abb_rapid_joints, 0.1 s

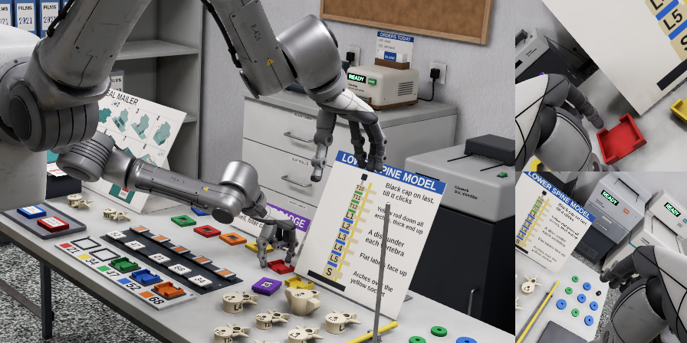R joints 5 139 -23 138 71 -20 68, 487 -427 401, 0 0 -100, 100 0 0, 104, tips 9 -10 133, 25 112 135, 7 113 135, -11 113 131. L joints 50 13 -61 60 19 -56 60, 762 14 17, 0 0 -100, -100 9 0, 32, tips 13 -17 134, 16 -84 136, 7 -47 80, -11 -43 71. Torso joints 813. Base. Camera -470 -1332 782, 62 73 -29, 77 -64 5
T_ROB_R: MoveAbsJ [4.9,138.7,-22.8,138.0,70.6,-19.6,68.2], vmax, fine, tool0;
T_ROB_R: g_MoveTo 103.7;
T_ROB_R: Set_thumb [8.8,-9.9,133.1];
T_ROB_R: Set_index [24.9,112.2,134.9];
T_ROB_R: Set_middle [6.5,112.7,135.3];
T_ROB_R: Set_ring [-11.4,113.1,131.3];
T_ROB_L: MoveAbsJ [50.3,12.7,-61.1,60.3,18.6,-56.2,60.0], vmax, fine, tool0;
T_ROB_L: g_MoveTo 32.2;
T_ROB_L: Set_thumb [13.1,-17.3,133.7];
T_ROB_L: Set_index [16.4,-84.2,135.5];
T_ROB_L: Set_middle [7.0,-47.2,80.2];
T_ROB_L: Set_ring [-11.1,-43.1,71.3];
Set_torso [812.9];
Set_base [0.0,0.0,0.0];

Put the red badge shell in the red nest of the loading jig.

T_ROB_L: g_MoveTo 27.2;
T_ROB_L: Set_thumb [14.2,-20.8,133.8];
T_ROB_L: Set_index [16.4,-79.8,135.5];
T_ROB_L: Set_middle [7.0,-47.3,79.9];
T_ROB_L: Set_ring [-11.1,-43.8,70.9];
Set_base [-0.1,0.0,0.0];
